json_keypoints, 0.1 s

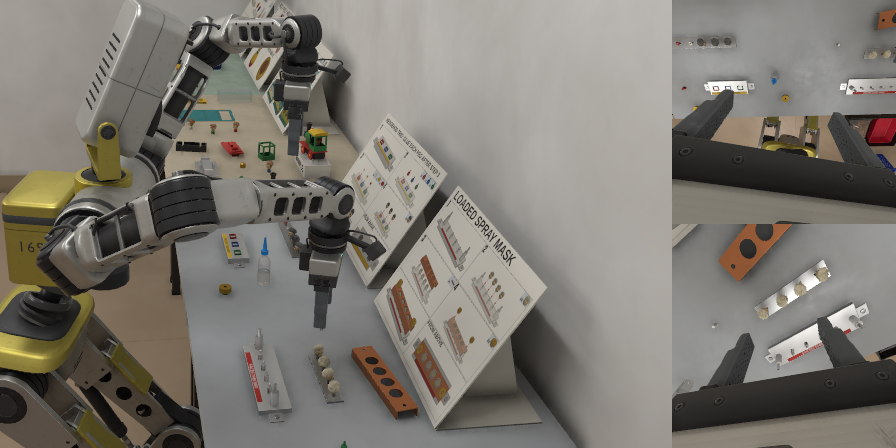R 458 -159 133, 0 0 -100, -8 -100 0, 74. L 380 136 338, 0 0 -100, 0 -100 0, 110. Base. Camera 451 -1409 864, 1 91 -41, 100 2 7
{"right": {"points": [458.1, -158.7, 253.4, 462.2, -111.7, 133.4, 454.2, -205.7, 133.4]}, "left": {"points": [379.8, 136.2, 458.0, 379.8, 71.2, 337.9, 379.7, 201.2, 338.0]}, "base": [0.0, 0.0, 0.000]}

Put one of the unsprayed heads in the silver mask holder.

{"right": {"points": [458.2, -137.6, 224.4, 482.2, -99.3, 104.4, 434.5, -176.1, 104.4]}, "left": {"points": [379.8, 136.5, 457.9, 379.8, 71.5, 337.9, 379.8, 201.5, 337.8]}}
